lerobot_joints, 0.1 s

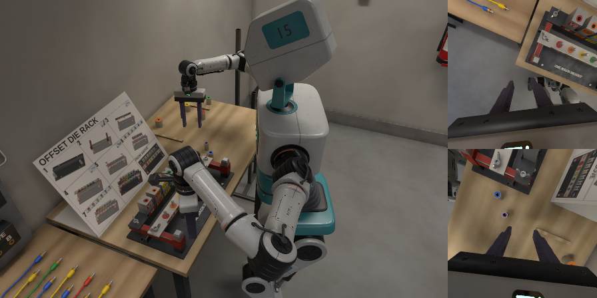R joints 88 66 -79 108 -81 95 -42, 422 -302 111, -2 13 -99, 99 -10 -3, 60. L joints 127 76 -103 122 -70 104 -122, 336 334 193, 0 -1 -100, 18 -98 1, 47. Torso joints 313. Base. Camera 198 962 1004, 5 -77 -63, -100 -5 -1
{"right_j1.pos": 88.4, "right_j2.pos": 66.5, "right_j3.pos": -79.0, "right_j4.pos": 108.0, "right_j5.pos": -81.3, "right_j6.pos": 94.9, "right_j7.pos": -41.7, "right_grip.pos": 47, "left_j1.pos": 127.0, "left_j2.pos": 76.0, "left_j3.pos": -103.3, "left_j4.pos": 122.2, "left_j5.pos": -69.9, "left_j6.pos": 104.1, "left_j7.pos": -121.9, "left_grip.pos": 37, "t1.pos": 313.4, "forward.pos": 0.0, "left.pos": 0.0, "turn_left.pos": 0.0}

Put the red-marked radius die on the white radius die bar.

{"right_j1.pos": 87.8, "right_j2.pos": 73.7, "right_j3.pos": -80.1, "right_j4.pos": 103.6, "right_j5.pos": -80.2, "right_j6.pos": 94.3, "right_j7.pos": -57.4, "right_grip.pos": 47, "left_j1.pos": 127.0, "left_j2.pos": 75.9, "left_j3.pos": -103.3, "left_j4.pos": 122.2, "left_j5.pos": -69.9, "left_j6.pos": 104.2, "left_j7.pos": -121.9, "left_grip.pos": 37, "t1.pos": 312.6, "forward.pos": 0.0, "left.pos": 0.0, "turn_left.pos": 0.0}
